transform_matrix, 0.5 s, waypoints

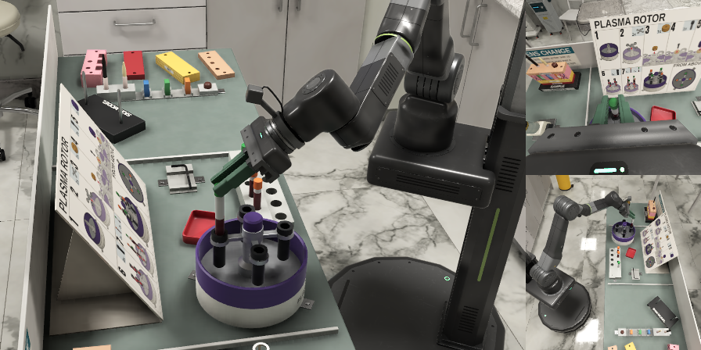R 325 708 246, 65 39 -65, 51 -86 0, 16. Base. Camera -34 1623 932, 25 -79 -56, -95 -32 4
matrix: 0.565 0.507 0.651 0.325 0.328 -0.862 0.386 0.708 0.757 -0.005 -0.654 0.246; gripper: 0.016
base: 0.000 0.000 0.000

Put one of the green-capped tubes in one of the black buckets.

matrix: 0.565 0.506 0.651 0.326 0.328 -0.862 0.386 0.707 0.757 -0.004 -0.654 0.188; gripper: 0.013
